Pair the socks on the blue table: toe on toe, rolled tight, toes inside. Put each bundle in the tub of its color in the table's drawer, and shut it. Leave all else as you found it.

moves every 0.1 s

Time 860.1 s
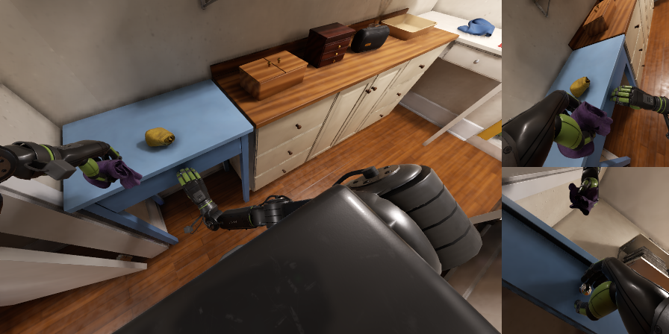C557 R432650334439517577490401514033t515523624i521570626m504570625r488572621l472573609e525623287 L411598308500600500483500401015t515472624i521442626m504441625r487448622l472446609e386588223

R501500500t500505500i500494500m500495500r500495500l500494500
R501499500t500504500i500493500m500495500r500495500l500495500
Rt500504500i500494500m500495500r500495500l500495500
R502500501t500504500i500493500m500495500r500495500l500495500
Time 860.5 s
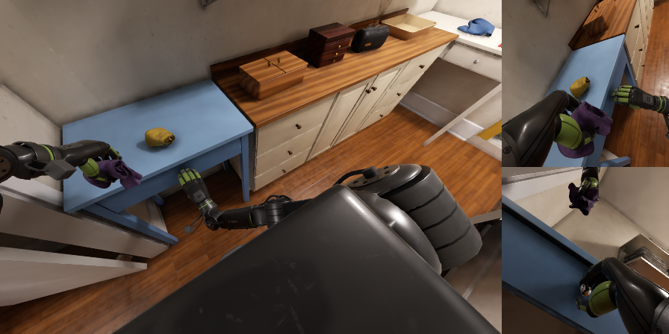C557 R432650334439517577489401514021t515528624i521562626m504564625r488565621l472566609e525623287 L411598308500600500483500401015t515472624i521442626m504441625r487448622l472446609e386588223

Rt500505500i500493500m500495500r500495500l500495500
R501500500t500505500i500493500m500495500r500495500l500496500
Rt500505500i500498499m500495500r500495500l500496500
R501500500500501499500t500500499m500495500r500495500l500496500
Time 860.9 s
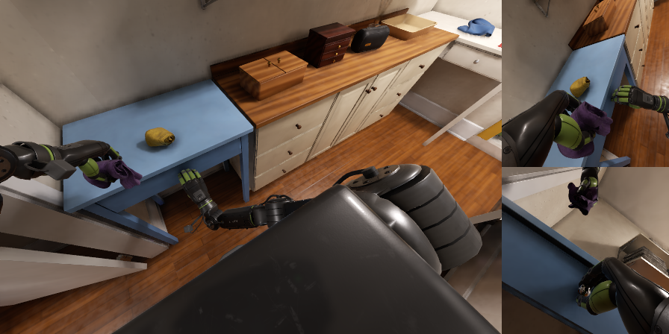C557 R432650334439517577489402514013t515531625i521559626m504558625r488559622l472561609e526623287 L411598308500600500483500401015t515472624i521442626m504441625r487448622l472446609e386588223

Rm500495500r500495500l500496500
R501500500500500500500m500495500r500495500l500496500
Rt500501500m500494500r500495500l500496500
Rt501513497i499493498m501498499l500496500
